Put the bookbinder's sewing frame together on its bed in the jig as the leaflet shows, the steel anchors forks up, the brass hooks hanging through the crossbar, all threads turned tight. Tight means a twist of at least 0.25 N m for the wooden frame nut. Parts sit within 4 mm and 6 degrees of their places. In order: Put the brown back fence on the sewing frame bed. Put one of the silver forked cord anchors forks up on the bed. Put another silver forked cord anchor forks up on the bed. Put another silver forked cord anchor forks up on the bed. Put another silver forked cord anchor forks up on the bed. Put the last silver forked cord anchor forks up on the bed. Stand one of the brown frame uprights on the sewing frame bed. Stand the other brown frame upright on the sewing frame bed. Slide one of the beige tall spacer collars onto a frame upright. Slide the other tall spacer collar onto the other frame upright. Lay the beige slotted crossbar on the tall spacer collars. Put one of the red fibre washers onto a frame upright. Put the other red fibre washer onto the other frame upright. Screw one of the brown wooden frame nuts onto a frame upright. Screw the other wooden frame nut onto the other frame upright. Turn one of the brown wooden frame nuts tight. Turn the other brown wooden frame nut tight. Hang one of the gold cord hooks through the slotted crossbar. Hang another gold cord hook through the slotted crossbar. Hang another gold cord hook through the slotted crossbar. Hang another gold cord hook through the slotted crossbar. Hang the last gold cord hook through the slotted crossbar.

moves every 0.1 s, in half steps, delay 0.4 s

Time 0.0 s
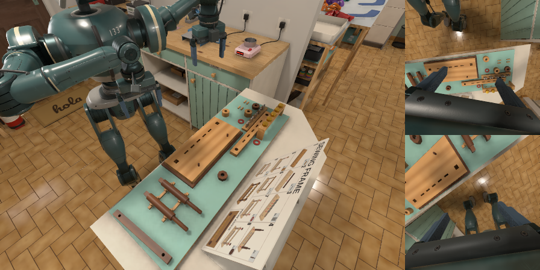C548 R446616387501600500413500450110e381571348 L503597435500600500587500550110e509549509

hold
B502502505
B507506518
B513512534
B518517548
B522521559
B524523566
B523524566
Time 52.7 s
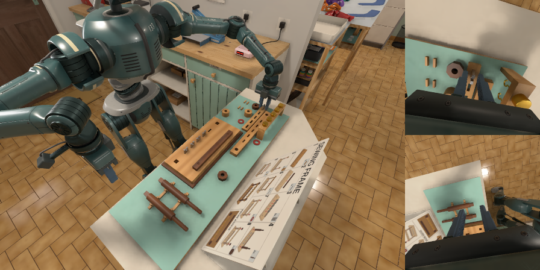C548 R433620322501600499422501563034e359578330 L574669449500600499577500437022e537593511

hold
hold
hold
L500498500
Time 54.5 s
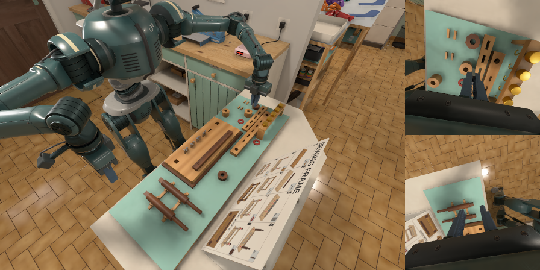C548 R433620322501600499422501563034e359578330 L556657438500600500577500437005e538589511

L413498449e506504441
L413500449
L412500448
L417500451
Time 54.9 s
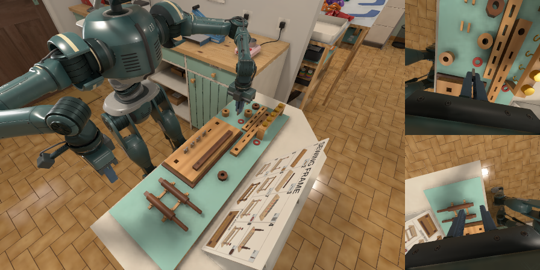C548 R433620322501600499422501563034e359578330 L536656427500600499577500437005e540591502

L428502458
L444508468
L467520481
L489524493
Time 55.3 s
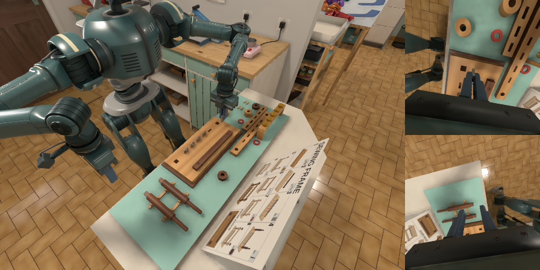C548 R433620322501600499422501563034e359578330 L516656416499600500577500437005e540593487

L499516498
L500506500
hold
hold
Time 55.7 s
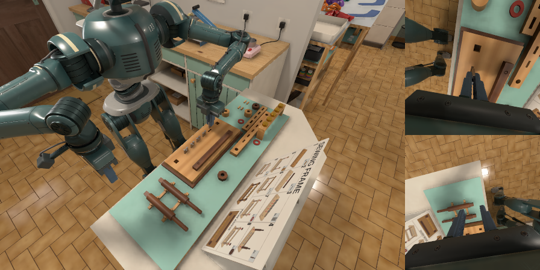C548 R433620322501600499422501563034e359578330 L503658409499600500577500437005e538597476

L500506500
L498514501
L498516501
L500516500
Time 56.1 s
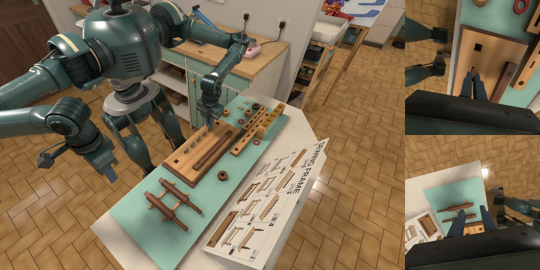C548 R433620322501600499422501563034e359578330 L503661409499600499577501437005e538598476

L500516500
L500514500
hold
hold
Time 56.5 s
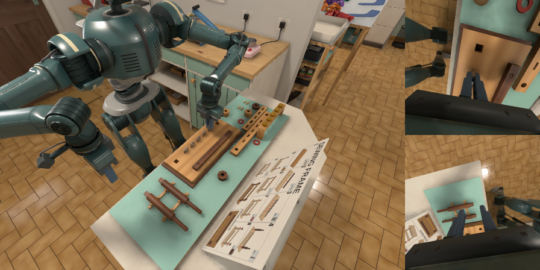C548 R433620322501600499422501563034e359578330 L503663409499600499577500437005e538599476

hold
L500500500502502499513
hold
L500500500500500500500
hold
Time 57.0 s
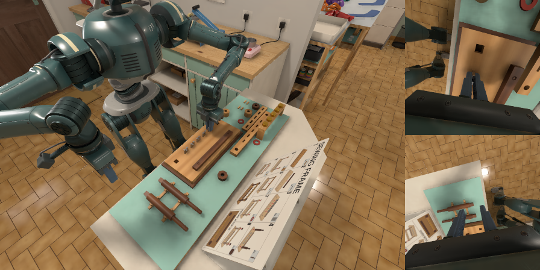C548 R433620322501600499422501563034e359578330 L503666409499600499577500437005e538601476

R504504502501504502508 L500494500
R510508502500510503500 L500484500
R520518502499522508500e530492486 L503466503e508476507
R532530505498536514500 L506446508
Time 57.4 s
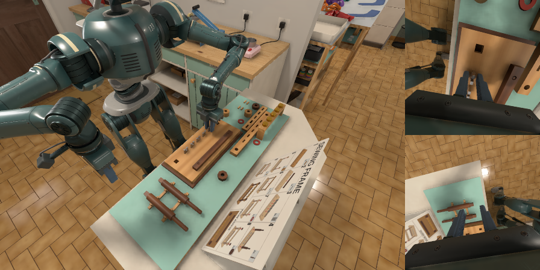C548 R433620322501600499422501563034e359578330 L503666409499600500577500436018e537600475

R543538506497546518500 L519440523
R550544508498554520500 L538448547
R553546511498556520500 L550456562
R554548513496558521500 L555456569
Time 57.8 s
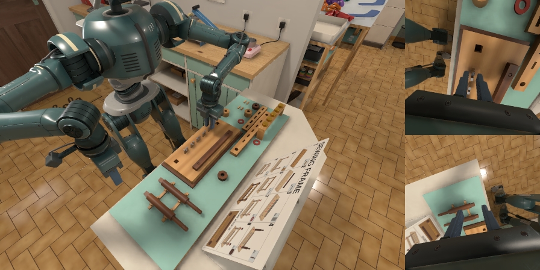C548 R436623323496600499431498572042e362578329 L503660409499600500577500436018e538598476

R554548510498558522500 L555458571
R554546510496558521500 L556458570
R556548512496558521500 L558458572
R557546513496558521500 L555458571
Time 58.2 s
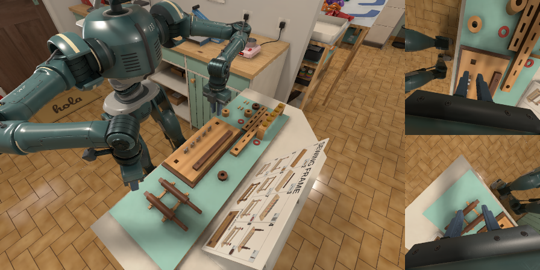C548 R448633325481598503467491594042e380578324 L512649420500600500577500436018e541591487

R557546513496558521500e585520516 L555458571e476474578
R557546513496558521500 L558458572e473472578
R551546513497552518500 L556458570e471480569
R543546512497546515500 L555458571
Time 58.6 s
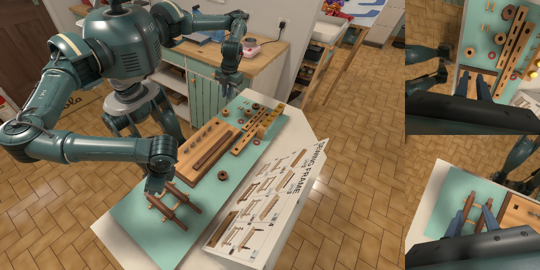C548 R460643328468594513513490599042e400583323 L525639436500600499577500436018e539586508

R528542509498532510500 L552460568
R511536507498514504500 L549464561
R501524504498504501500 L538472547
R498512501 L525480531500498500500
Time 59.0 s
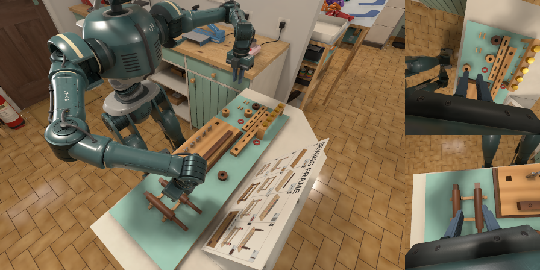C548 R472654331462588527554497584042e419589328 L538630452500600499577500436018e533581525

L513490516
L506498508500500500500
L501500502
hold
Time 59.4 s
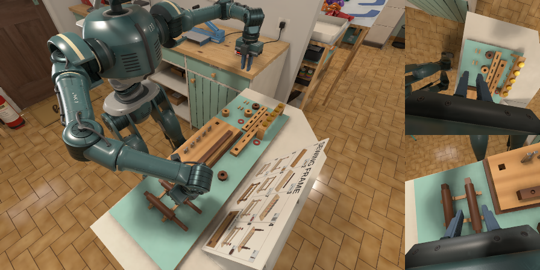C548 R475660332462587531563500577042e425593331 L548622464500600500577500436018e527579535

hold
hold
R498510501502500499500
R497524505503500500500
R493534508503500500500
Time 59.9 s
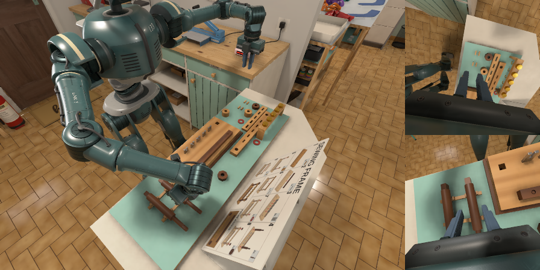C548 R474661332462587531563500578042e424593331 L549622465500600499577500436018e526579536

R493538508
R492534506
R494524505500500500460
R497512503500500500460
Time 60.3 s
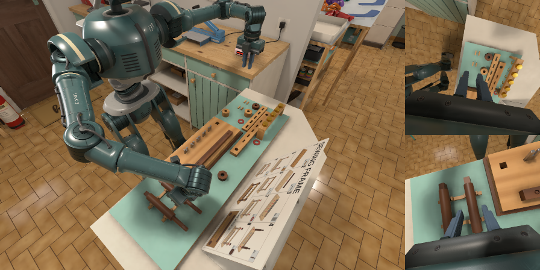C548 R474664333462587532563499578042e424595332 L549622465500600500577500436018e526579536

R500504500500500500463
hold
R500500500
hold
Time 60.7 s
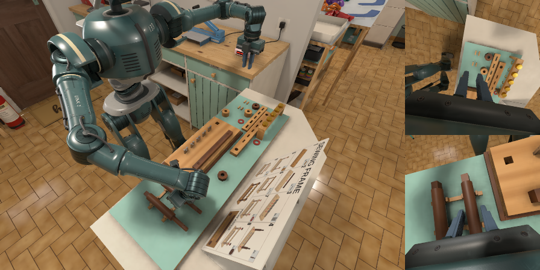C548 R472670334462587532563499578032e424598332 L549622465500600500577500436018e526579536

R500498500
R500486500
R501472502499500498500
R503456507498496494500
R510444515497490490500
R522440534491478479500
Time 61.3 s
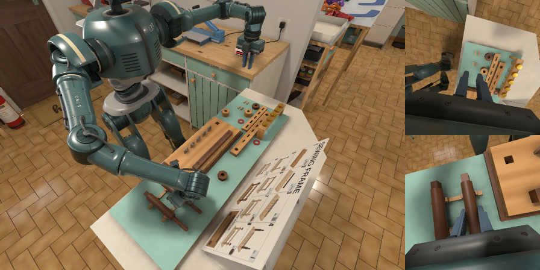C548 R473670334462587532563499578025e424598332 L549622465500600500577500436018e526579536

R531438552485466466500
R536436561483460460500
R540438565485460459500
R543444573488460456500
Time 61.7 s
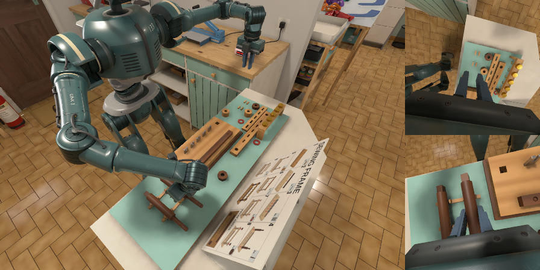C548 R474661336465589529560498580025e421593330 L549622465500600500577500436018e526579536

R546450579492460455500
R550460588498460453500e500490500
R552472594504460453500e503500500
R551484598509460454500e508514504
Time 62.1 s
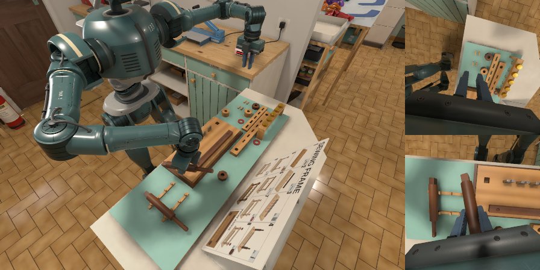C548 R481647349487599509533496594025e415585327 L549622465500600500577500436018e526579536

R550492601514460453500
R550494601515462455500
R549496602516462456500
R548494605516460456500
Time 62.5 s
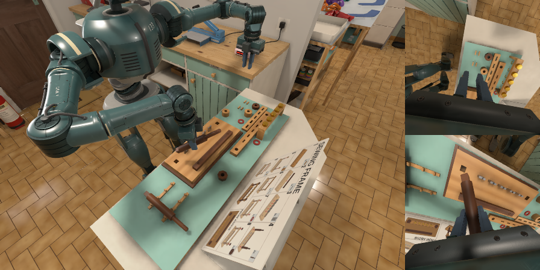C548 R492638368520598507501493600025e415583327 L549622465500600500577500436018e526579536

R547494603515460455500e524546517
R546494602515462455500e528546521
R542496597516464456500e530550527
R535498585514468463500e529540526
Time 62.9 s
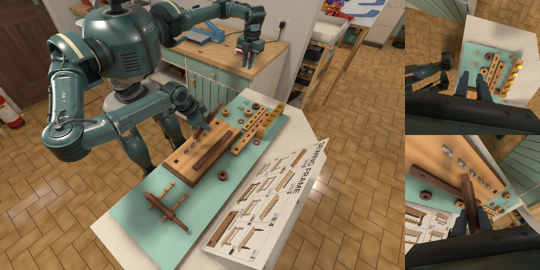C548 R503636390547584527467489594025e418590328 L549622465500600500577500436018e526579536

R527506563510476474500
R516524536506486485500
R506540513502494493500
R500540503
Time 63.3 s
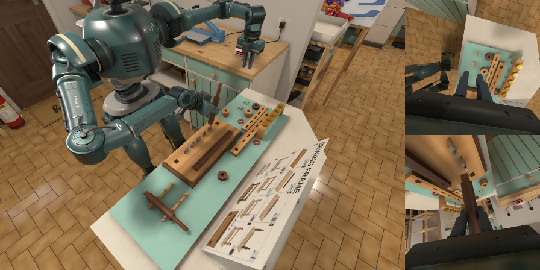C548 R513634413561561551438495578025e425600333 L549622465500600500577500436018e526579536

R500530500
R500518500
hold
hold
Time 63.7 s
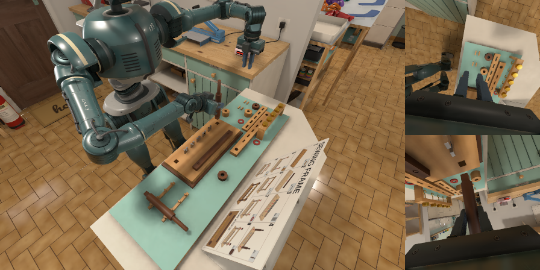C548 R517639423561550562428501570025e428606337 L549622465500600500577500436018e526579536

hold
R500508500
R503514500
R503516500
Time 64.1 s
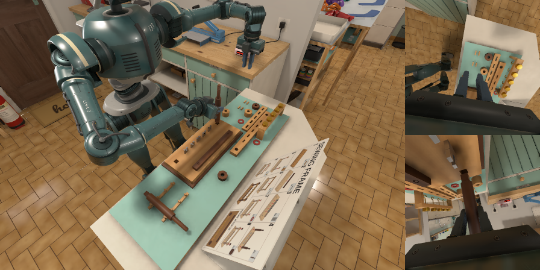C548 R517643423561550562429501570025e428609338 L549622465500600500577500436018e526579536

R500516500
R499520498
R500522500
R500516500
R500512500e501500502
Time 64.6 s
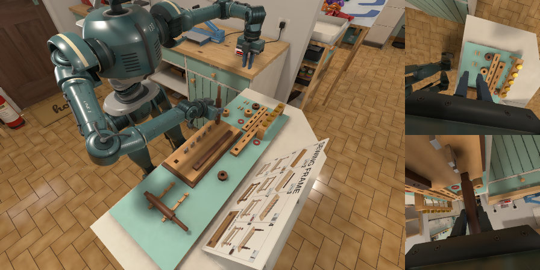C548 R517645423561550562429501570025e428610338 L549622465500600500577500436018e526579536

R500506500e503498500
Re499500498
hold
hold
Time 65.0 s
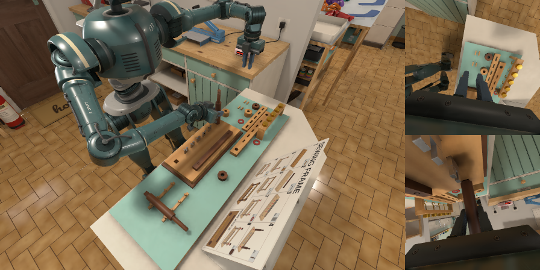C548 R517649423561550562429501570025e427612339 L549622465500600500577500436018e526579536

R500502500500500500517
hold
hold
hold
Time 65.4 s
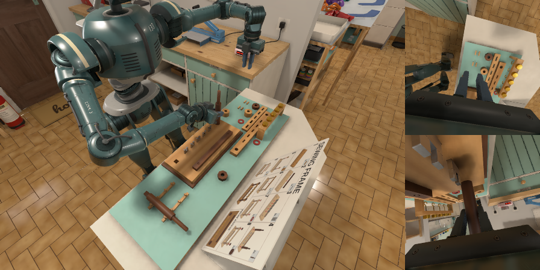C548 R517650423561550562429501570025e428612339 L549622465500600500577500436018e526579536

R500500500
hold
R496496495
R488490489
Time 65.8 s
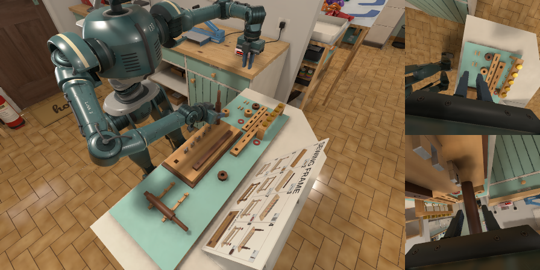C548 R517650423561550562429501570042e428612339 L549622465500600500577500436018e526579536

R476480476
R461468462
R456470443500506510500e450458460
R454486424499516524500e446452461
R456502410497526538500e445456467
R457512401499532547500e456458477
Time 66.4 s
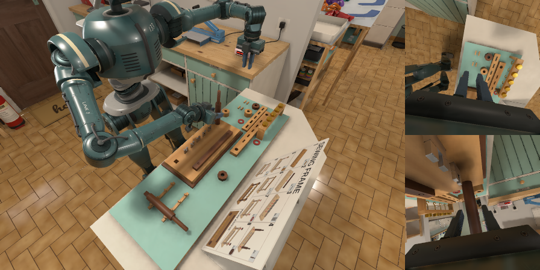C548 R514648420561550562429501570042e424610337 L549622465500600500577500436018e526579536

R457518396497534551500e460456479
R456520394497534554500e467462485
R456518394497536554500e477466490
R454518396497536554500e484468493
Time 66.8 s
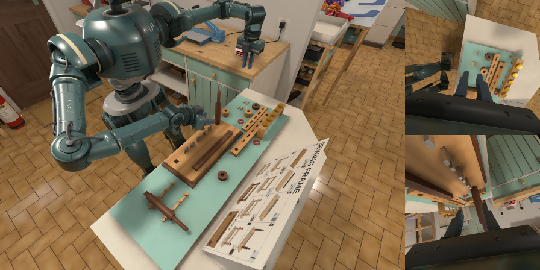C548 R504645404559560554438491578042e412601329 L549621465500600499577500436018e526579536

R454518396497534554500e491472495
R454516396497534554500e497476497
R452514395497536554500e504480499
R451514398496536552500e510480500
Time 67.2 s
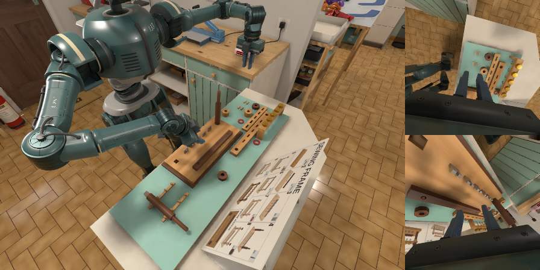C548 R494648380543581539468473591042e404592325 L549621465500600499577500436018e526579536

R451514398496536552500
R451512398495536555500
R451510398495534555500
R451510398497534554500
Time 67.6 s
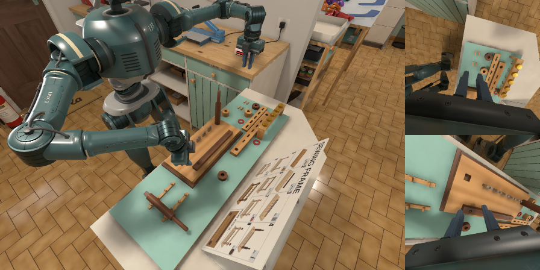C548 R484652358517594530506469595042e402587324 L549621465500600500577500436018e526579536

R454510411496532549500
R462514428497526541500
R473520450497518528500
R482528478497510515500
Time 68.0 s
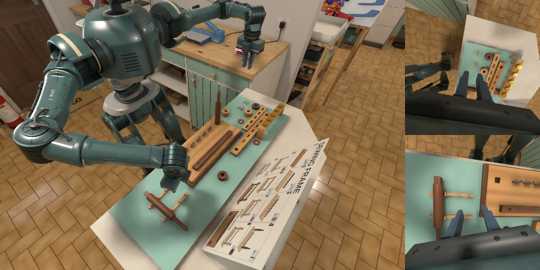C548 R473654335486595527541480589042e408585325 L549622465500600500577500436018e526579536

R489526496
hold
R499502498
hold
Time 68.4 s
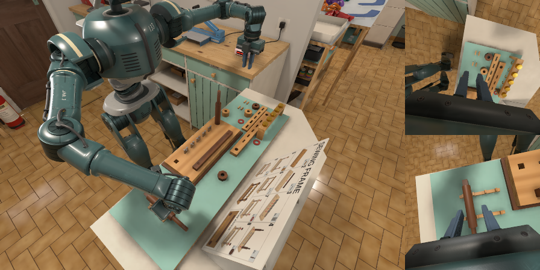C548 R465657319465588532562497578042e417588327 L549622465500600500577500436018e526579536

hold
R498512501500500503500
R497524505
R493536508
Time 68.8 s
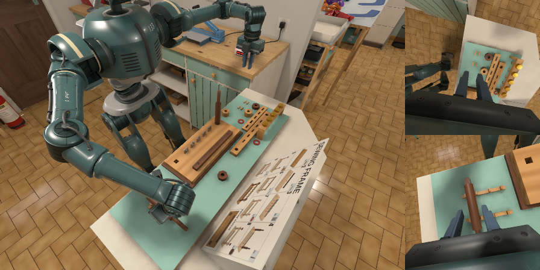C548 R463660319463587532563499577042e418589328 L549622465500600500577500436018e526579536

R492540506
R494534505
R495524504500498500460
R497512503500498500460
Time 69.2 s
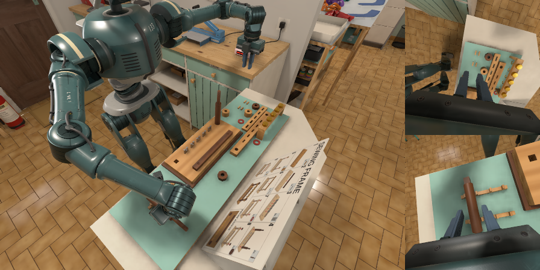C548 R463664319461587532563500577042e418591328 L549622465500600500577500436018e526579536

R498504501500500500463
hold
hold
hold
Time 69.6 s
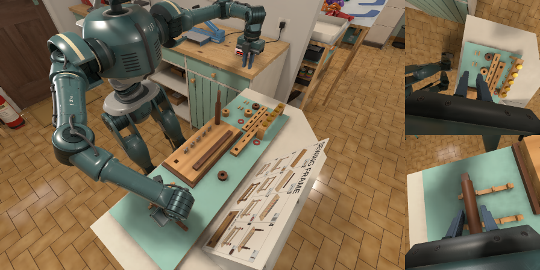C548 R462671320461587531563500578033e418594329 L549622465500600500577500436018e526579536

R500496500
R500486500
R501472502500500497500
R503458507500492490500
R505452516498484481500
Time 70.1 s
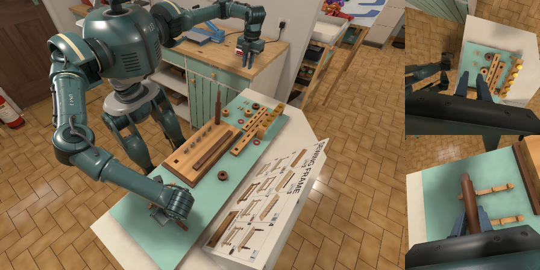C548 R462671320461587531563500578025e418595329 L549622465500600500577500436018e526579536

R508460529496474467500
R511472540496466454500e421468482
R515476544495462450500
R515476547494460448500
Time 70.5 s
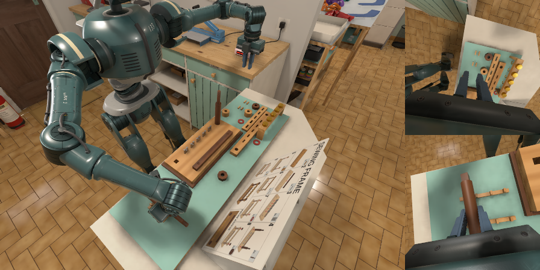C548 R462664321465589529559497581025e415591327 L549622465500600500577500436018e526579536

R516474549496458447500
R516472549496460447500
R516472549495460450500
R515470550494460448500
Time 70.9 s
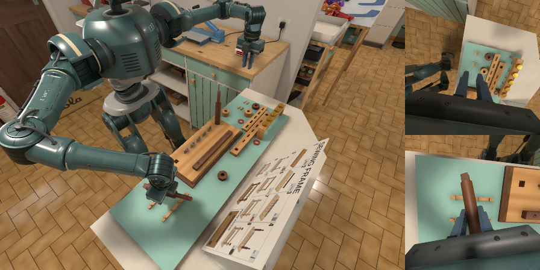C548 R465657330491598519533485593025e399584323 L549622465500600500577500436018e526579536

R515470550496460447500
R514470553497460448500
R513470554500460449500
R512472557504458451500
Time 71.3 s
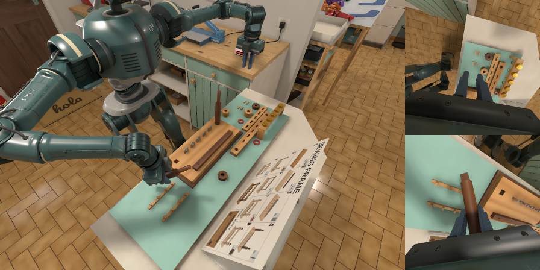C548 R468651341525596516495484599025e383584323 L549622465500600500577500436018e526579536

R509474562514458453500
R507478563522458457500
R507486553521462462500
R504494543517468471500
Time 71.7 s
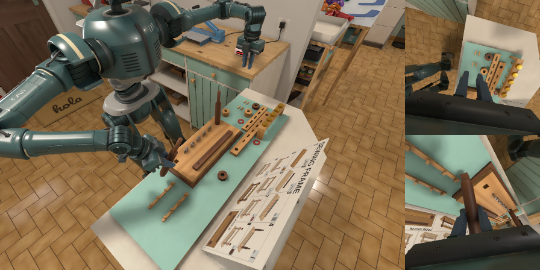C548 R471644353554580527460496592025e369585326 L549622465500600500577500436018e526579536

R503510529512480483500
R500522513507490492500
R501518504
hold
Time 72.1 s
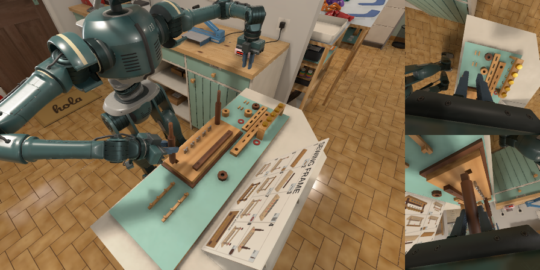C548 R472640365563556554434500575025e365589328 L549622465500600500577500436018e526579536

hold
hold
R498506501
R498512501
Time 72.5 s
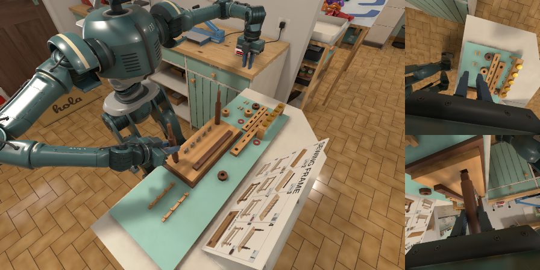C548 R473643368562549561429501571025e367594328 L549622465500600500577500436018e526579536

R500516500497500500500
R500516500
R500518500500500500500
R499518498
R500516500
